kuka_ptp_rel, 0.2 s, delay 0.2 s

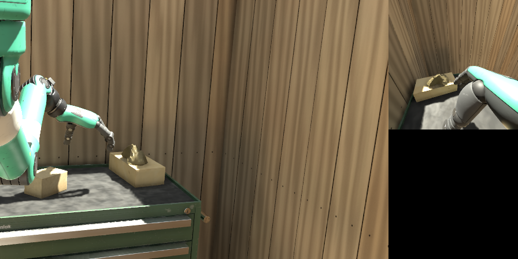R joints -29 49 67 -44 -91 100, 856 253 153, 51 14 -85, 32 -95 4, 119, tips 21 -14 152, 30 130 154, 6 130 154. Camera -607 -631 582, 92 33 -21, 35 -93 8

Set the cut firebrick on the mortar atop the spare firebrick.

PTP_REL {A1 -3.85, A2 0.42, A3 -2.07, A4 -2.24, A5 -6.92, A6 8.94}
